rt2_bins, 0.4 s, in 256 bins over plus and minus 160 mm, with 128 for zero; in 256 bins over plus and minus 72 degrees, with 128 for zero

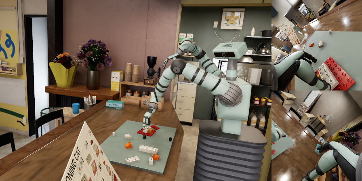R 420 -106 421, 0 0 -100, 100 0 0, 81, tips 13 -10 103, 18 89 104, 3 90 105. L 494 206 61, 0 0 -100, -13 -99 0, 52, tips 13 4 105, 14 -83 106, 5 -37 56. Base. Camera 216 1400 526, 29 -94 -19, -95 -31 6

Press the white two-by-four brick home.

0 128 129 128 128 128 128 0 128 128 128 128 128 128 128 128 128 131 151 123 128 128 128 93 127 128 128 128 128 128 128 128 132 128 128 128
